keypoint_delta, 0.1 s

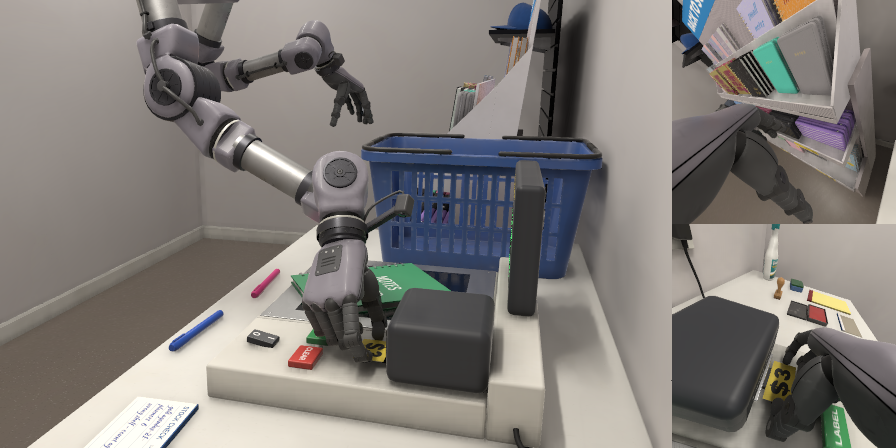R 43 327 678, 33 94 -11, -38 3 -92, 31, tips 15 15 109, 24 78 110, 5 43 69, -11 41 62, -27 37 56. L 38 121 1577, 2 100 -1, -75 1 -66, 96, tips 15 12 123, 26 -105 124, 5 -106 125, -16 -106 122, -40 -102 103. Base. Camera 329, 0 24 97, 100 0 0

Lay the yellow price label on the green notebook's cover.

R496491501498500498503500506t500502500i500498500m500500500r500501498l500501499 L500500500
